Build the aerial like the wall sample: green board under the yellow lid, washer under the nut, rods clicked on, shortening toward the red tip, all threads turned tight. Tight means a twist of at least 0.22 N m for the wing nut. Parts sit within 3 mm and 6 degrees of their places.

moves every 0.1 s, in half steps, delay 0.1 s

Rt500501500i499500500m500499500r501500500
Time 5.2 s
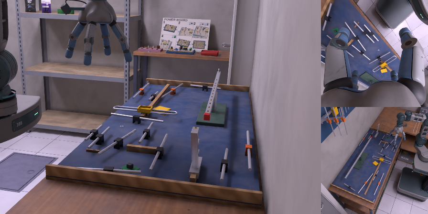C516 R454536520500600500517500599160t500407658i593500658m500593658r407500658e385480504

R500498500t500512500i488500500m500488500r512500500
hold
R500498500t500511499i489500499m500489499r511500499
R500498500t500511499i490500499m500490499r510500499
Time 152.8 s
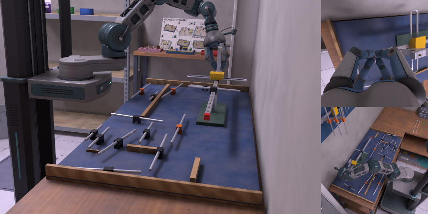C516 R570565655520591463404510474013t500484657i516500658m500517658r484500657e495489661

R497484505507534487500t500497500m500501499
R494476511500506498500i502500500
R493472515497492504500
R494476511494472511500
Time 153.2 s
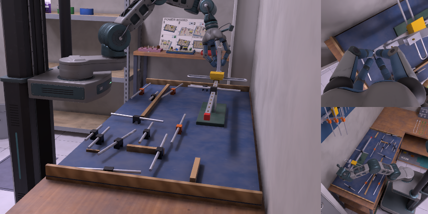C516 R569562657519591463402516487018t500482657i518500658m500518657r481500657e494489662

R497488504487446522500
R500498498484424531500m500501500
R500500500480410537500
R500500500480402541500
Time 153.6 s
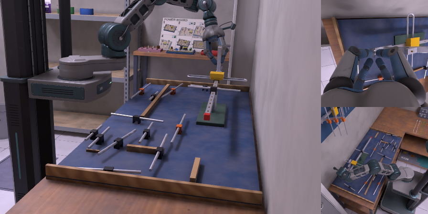C516 R568559658520591463416496446018t500481657i518500658m500518657r481500657e494490663

R500500500478400540500
R500500500478400540500
R498500500480400541500
R500500500480402541500
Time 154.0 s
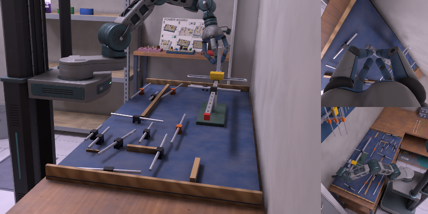C516 R568559658520591463488465407018t500481657i518500658m500519657r481500657e494489663

R500500498478402540500
R500500500478400540500t500501500i497500499m500498499r502500499
R500500500477400542500
R500498498477402542500
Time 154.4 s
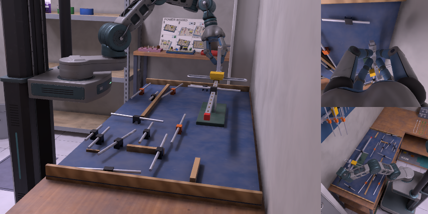C516 R568559658520591463562459434017t500482657i517500657m500518657r482500657e494490663

R500500500480402541500m500499500
R498500500480406539500r501500500
R498500498481414535500t500502500i500500501m500499501r501500501
R502508498487436526500t500501500i499500500m500501500r501500500
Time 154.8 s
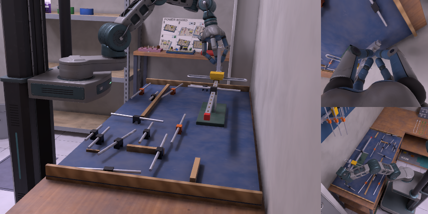C516 R568559658520591463596474488015t500482657i516500657m500517657r483500657e494490663

R504520493493466515500t500501500i498500500m500499500
R505526487i498500499r501500499
R506528489t500501500m500498500r501500500
R505520493i502500501m500500501r500500501
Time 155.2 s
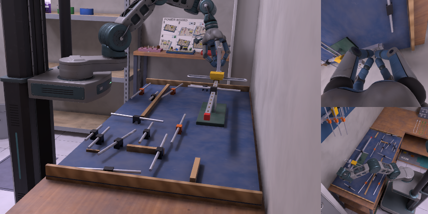C516 R569563656519591463598484512014t500483657i514500657m500516657r484500656e495490661

R503512496i502500501
R500502498i502500501
hold
Ri501500500
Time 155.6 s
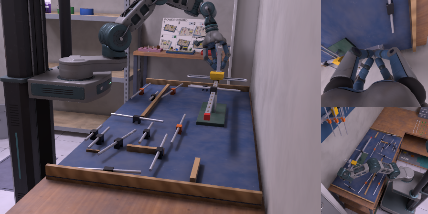C516 R569566655519591463598484511014t500484657i516500658m500517658r484500657e495490660

R500500500504518493500
R500500500511552478500
R500500500517580467500
R500500498520594461500
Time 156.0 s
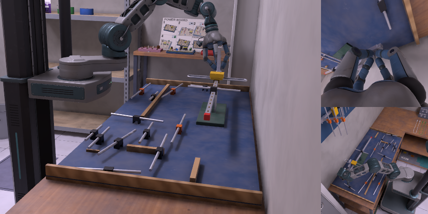C516 R569566655520591462593471478014t500484657i517500658m500517658r484500657e495490661

R500500498522598460500m500499499
R500500500522600460500
R500498500522600460500
R500500500521600457500t500501500
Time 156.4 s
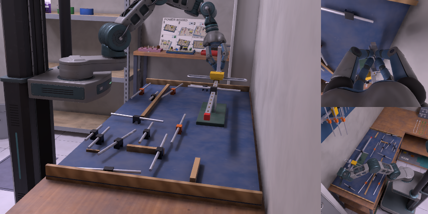C516 R569566655519591463542458419015t500484657i517500658m500517658r484500657e495490661

R500500498521600457500m500498499
R500500500522600460500
R500500500522600460500
R500500500521600457500
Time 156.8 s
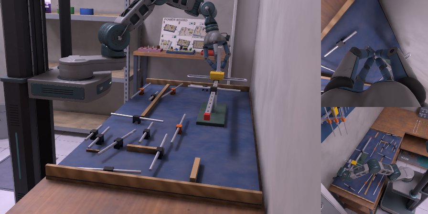C516 R570566655519591463464471411014t500483658i517500658m500517657r484500657e495490662

R500500500521600457500m500498500
R500500500522600460500
R500500500522596460500
R500500500520592461500
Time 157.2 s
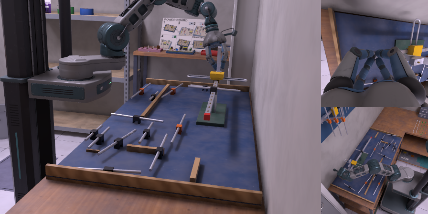C516 R570566655519591463413498450014t500484658i517500658m500517658r484500657e494490663

R498494502514570472500t500498499i502500500m500501499r497500500
R497484505507534487500
R496476511500504498500m500501499r498500500
R493470515497490504500t500499500
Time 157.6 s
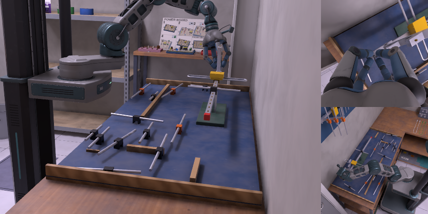C516 R569563656519591463402516488018t500482657i518500658m500519658r481500657e493490665

R494476511494472511500
R497488504487448522500m500501500
R498496498483422533500
R500502500480404541500
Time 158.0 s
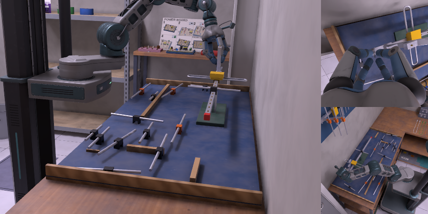C516 R568559658519591463412500453018t500481657i519500658m500518657r481500657e493490665

R500502500477394542500
R500500500477390544500
R500498498477390544500
R500500498477392544500
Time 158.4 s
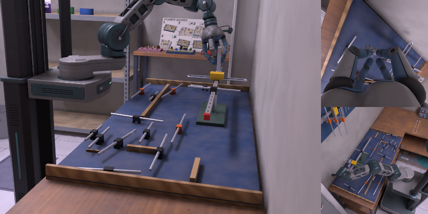C516 R568560658520591463466471411018t500481657i519500658m500519657r481500657e493489664

R500500500477392544500
R500500500476390546500
R500500500474390546500
R500500498475392544500
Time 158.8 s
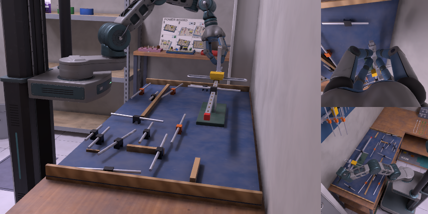C516 R568560658519591463550458424018t500481657i519500658m500519657r481500657e494490663

R500500500477392544500
R498500500476390546500
R498500500476390546500
R500500500477392544500
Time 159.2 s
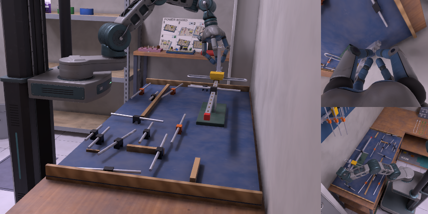C516 R568560658520591463598481504018t500481657i519500658m500519657r481500657e494490663

R500500500477392544500i497500499m500498500r503500499
R500500500477392544500
R500500500475390544500r502500499
R500500500475390544500t500501500
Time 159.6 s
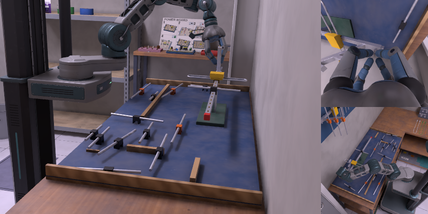C516 R568559658520591463573512568017t500481657i516500657m500517657r484500657e494490663

R498500500477398542500r501500500
R500500500480412537500t500502501i500500501r500500501
R501506496486436528500t500501500i499500500m500498500r501500500
R504518493493466515500t500499500i501500500m500501500r499500500
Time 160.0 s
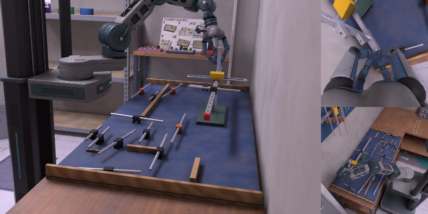C516 R568560658519591463501538593015t500483658i516500657m500517657r484500657e494490662

R506528489t500501500m500500501
R507528487
R504522491i500500501m500499500r500500501
hold
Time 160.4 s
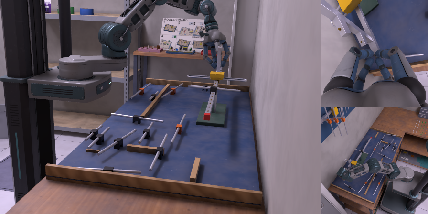C516 R569566655519591463496539592014t500484658i517500657m500517658r483500657e495490660

hold
R500498500
hold
hold
R500498500507534485500r501500499
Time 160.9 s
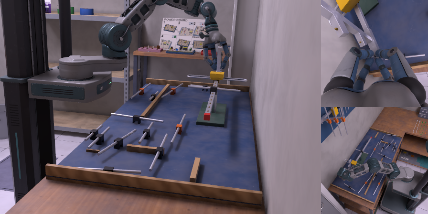C516 R569566655519591463496538592013t500484658i517500658m500516657r483500658e495490660

R500500498514570470500
R500500500520590463500i498500499
R500500500520596461500
R500500500520598459500
